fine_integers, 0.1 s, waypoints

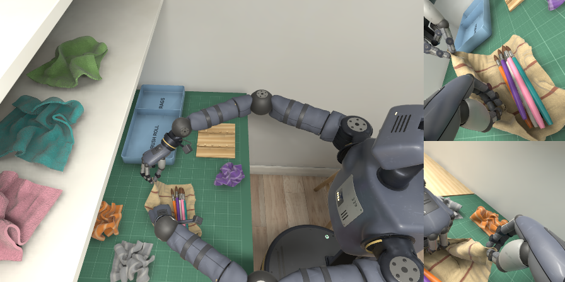R 752 -129 893, 11 36 -93, 87 42 26, 0, tips 16 42 123, 23 55 125, 6 55 124, -10 42 58, -22 41 52. L 700 1 798, 12 4 -99, -31 95 0, 0, tips 16 -42 122, 23 -57 124, 6 -57 123, -10 -43 56, -22 -42 51. Base. Camera 513 447 1840, 3 -63 -78, -100 -4 0
75223,-12908,89282,-15412,-25693,-5572,0,1576,4192,12273,2328,5507,12498,635,5460,12427,-1004,4198,5770,-2159,4127,5241,69998,143,79753,-4680,29844,273,0,1583,-4208,12192,2341,-5737,12415,642,-5666,12327,-1036,-4316,5557,-2197,-4184,5100,0,0,0

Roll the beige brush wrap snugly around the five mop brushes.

75248,-12853,89359,-15411,-25693,-5571,112,1535,4341,12249,2301,5406,12366,626,5384,12399,-1051,4154,5821,-2123,4071,5240,69999,144,79951,-4679,29844,273,77,1587,-4490,12095,2285,-5599,12374,637,-5651,12330,-1057,-4356,5532,-2149,-4155,5155,0,-1,-9
